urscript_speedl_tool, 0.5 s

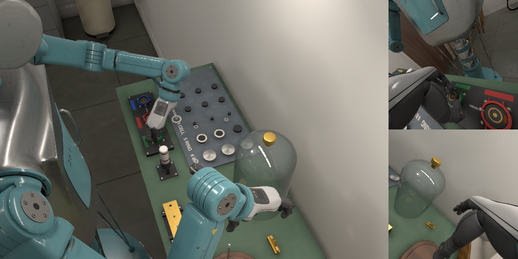R 106 737 355, 0 100 0, 94 0 33, 96, tips 15 -12 123, 21 106 124, 4 106 125. L -158 932 743, -16 99 6, 33 0 94, 16, tips 17 -24 106, 17 -68 108, 7 -44 69. Base. Camera 955, -3 77 63, 100 4 0

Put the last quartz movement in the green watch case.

speedl(in_tool([0.000, 0.000, 0.000, 0.00, 0.00, 0.00]), a=5) # right
rq_move(0) # right
set_thumb([0.000, 0.000, 0.000]) # right
set_index([0.000, 0.000, 0.000]) # right
set_middle([0.000, 0.000, 0.000]) # right
speedl(in_tool([-0.006, 0.000, 0.016, 0.01, -0.04, 0.00]), a=5) # left
rq_move(217) # left
set_thumb([0.000, 0.000, 0.000]) # left
set_index([0.000, 0.000, 0.000]) # left
set_middle([0.000, 0.000, 0.000]) # left
set_base([0.000, 0.000, 0.000])
